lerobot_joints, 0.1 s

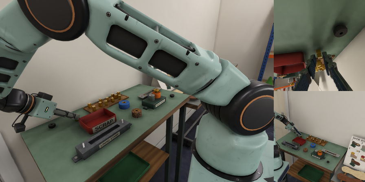R joints -34 53 -23 77 -30 72 -58, 593 -4 38, 0 -76 -65, 100 0 1, 22. Torso joints 310. Base. Camera 92 330 343, 44 -82 -36, -89 -45 -5
{"j1.pos": -34.2, "j2.pos": 52.9, "j3.pos": -23.1, "j4.pos": 76.8, "j5.pos": -29.8, "j6.pos": 71.7, "j7.pos": -58.4, "grip.pos": 16, "t1.pos": 310.4, "forward.pos": 0.0, "left.pos": 0.0, "turn_left.pos": 0.0}

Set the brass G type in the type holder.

{"j1.pos": -33.9, "j2.pos": 50.2, "j3.pos": -23.4, "j4.pos": 77.0, "j5.pos": -28.9, "j6.pos": 72.3, "j7.pos": -57.6, "grip.pos": 16, "t1.pos": 310.5, "forward.pos": -0.1, "left.pos": 0.2, "turn_left.pos": 0.0}
